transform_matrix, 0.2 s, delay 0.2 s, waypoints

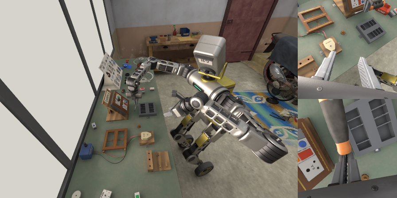R 506 -194 126, -6 -12 -99, -90 44 1, 4. L 392 131 281, 36 -58 -73, -86 -52 0, 46. Base. Camera 652 597 808, -23 -74 -63, -94 34 -5
right matrix: -0.434 -0.898 -0.064 0.506 -0.891 0.439 -0.117 -0.194 0.133 0.006 -0.991 0.126; gripper: 0.004
left matrix: 0.376 -0.855 0.356 0.392 -0.624 -0.518 -0.585 0.131 0.685 -0.002 -0.729 0.281; gripper: 0.046
base: 0.000 0.000 0.000

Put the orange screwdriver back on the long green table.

right matrix: -0.174 -0.985 -0.008 0.516 -0.984 0.174 -0.047 -0.220 0.048 0.000 -0.999 0.082; gripper: 0.000
left matrix: 0.373 -0.855 0.360 0.392 -0.622 -0.518 -0.587 0.131 0.688 -0.005 -0.725 0.281
